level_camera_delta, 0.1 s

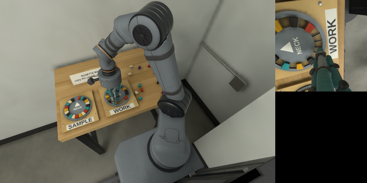R -126 626 367, -1 99 -15, 83 -8 -55, 17. Base. Head -22 56. Camera 681, 0 83 56, 100 0 0

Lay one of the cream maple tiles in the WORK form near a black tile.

R500510500500500500494 B500500500 E500499
